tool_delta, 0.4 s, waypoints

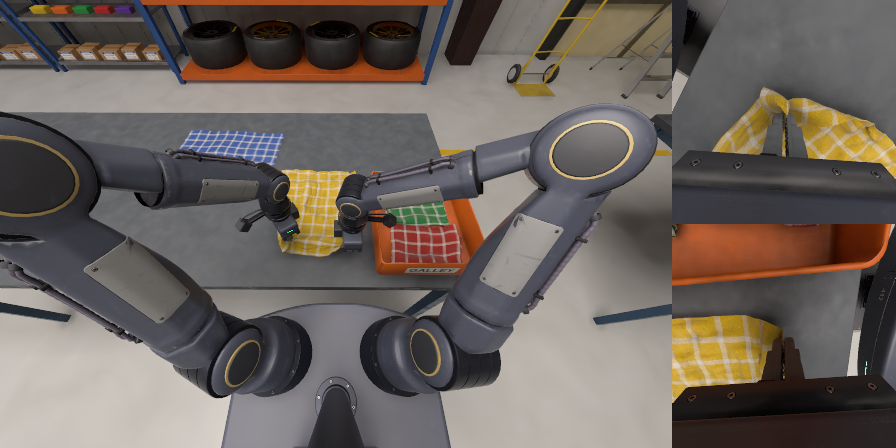R 40 580 288, 0 100 -1, 0 -1 -100, 2. L -141 572 317, 0 100 0, -55 0 84, 4. Base. Head 0 58. Camera 1452, 0 85 53, 100 0 0

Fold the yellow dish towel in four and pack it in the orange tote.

R500500500500500500498 L503503499500501498502 B500500500 E500500
